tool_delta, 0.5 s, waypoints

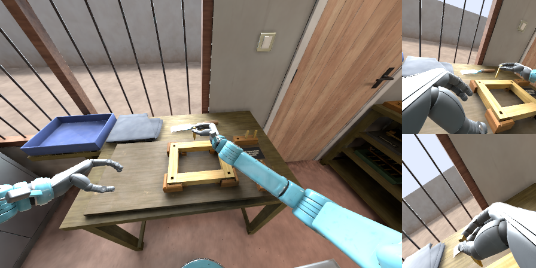R -26 417 479, -88 28 39, 40 0 91, 4, tips 15 38 124, 21 57 125, 4 57 126. L -279 396 220, 81 58 8, 10 0 -99, 56, tips 15 -11 124, 21 -82 126, 4 -82 126. Base. Head -9 43. Camera 576, 0 68 73, 100 0 0

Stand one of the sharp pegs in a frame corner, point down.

R514441589557500484496t502522491i499486494m501492497 L500500500t500500500i500500500m500499500 B500500500
